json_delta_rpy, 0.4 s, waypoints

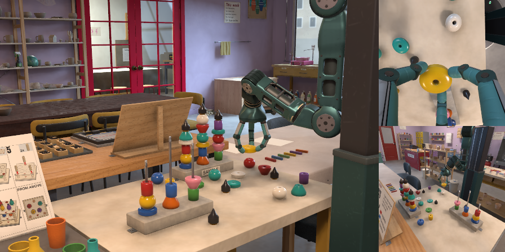R 342 79 187, 0 -1 -100, -86 51 -1, 47, tips 0 -36 152, 18 10 148, -34 20 152. Base. Camera -886 930 549, 88 -44 -19, -45 -89 -1

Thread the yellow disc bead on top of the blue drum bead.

{"arm": {"position": {"x": 1.6, "y": 95.9, "z": 38.8}, "rotation": {"roll": 0.5, "pitch": 0.3, "yaw": 10.0}, "grip": 0.22, "thumb": {"thumb_x": 0.0, "thumb_y": 20.3, "thumb_z": -6.2}, "index": {"index_x": -6.0, "index_y": -4.0, "index_z": -2.7}, "middle": {"middle_x": 23.0, "middle_y": -16.0, "middle_z": -9.0}}, "base": {"forward": -0.1, "left": 0.0, "turn_left": 0.0}}
